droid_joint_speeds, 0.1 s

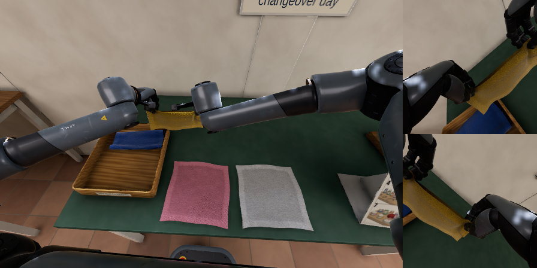R joints 95 40 -103 107 39 -60 102, 609 55 193, 17 3 -99, 98 14 17, 4, tips 18 40 122, 25 61 125, 6 60 125, -13 54 121. L joints 32 72 -42 122 35 -60 59, 601 234 198, 16 -1 -99, -98 7 -16, 1, tips 17 -42 122, 25 -60 125, 6 -59 125, -13 -53 121. Torso joints 698. Base. Head 4 50. Camera 127 6 629, 64 5 -77, 7 -100 0

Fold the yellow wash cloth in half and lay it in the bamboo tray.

[-0.02, -0.39, 0.10, -0.26, 0.00, -0.16, 0.09, 1.00, 0.000, 0.000, 0.000, 0.000, 0.000, 0.000, 0.000, 0.000, 0.000, 0.000, 0.000, 0.000, -0.33, 0.34, 0.22, -0.02, 0.12, 0.44, -0.09, 1.00, 0.000, 0.000, 0.000, 0.000, 0.000, 0.000, 0.000, 0.000, 0.000, 0.000, 0.000, 0.000, 0.001, 0.000, 0.000, 0.00, 0.00, 0.00]
